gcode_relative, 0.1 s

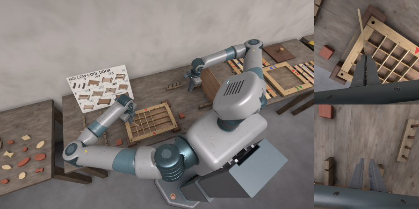R 463 -298 942, 0 0 -100, 97 -26 0, 14. L 482 229 930, 0 0 -100, 42 -91 0, 3. Base. Camera 15 349 1904, 42 -31 -85, -57 -82 2

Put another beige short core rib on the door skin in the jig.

T2 G91 G1 X-11.0 Y-23.5 Z-1.5 A-0.1 B-0.1 C-5.1 S0.1
